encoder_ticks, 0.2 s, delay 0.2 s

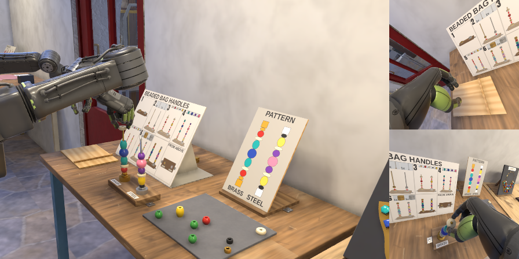R joints 106 12 -99 102 66 -95 137, 504 7 218, 20 22 -95, 73 -68 0, 11, tips 15 27 124, 15 64 126, 6 44 70, -10 40 62, -22 39 56. L joints 103 67 -97 108 66 -70 56, 522 332 207, 1 0 -100, -99 -17 -1, 25, tips 15 -27 125, 23 -67 125, 6 -66 126, -10 -40 66, -21 -39 60. Torso joints 378. Base. Camera -145 -1018 547, 66 70 -27, 73 -69 2
3255,2186,917,3206,2802,969,3611,11,15,27,124,15,64,126,6,44,70,-10,40,62,-22,39,56,3218,2812,945,3280,2800,1253,2680,25,15,-27,125,23,-67,125,6,-66,126,-10,-40,66,-21,-39,60,378,0,0,2048

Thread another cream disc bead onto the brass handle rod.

3226,2180,885,3211,2770,991,3640,0,16,31,124,15,61,125,6,44,70,-10,41,62,-21,39,56,3217,2812,944,3280,2798,1254,2681,25,15,-27,125,23,-67,125,6,-67,125,-10,-40,66,-21,-39,59,379,0,0,2048
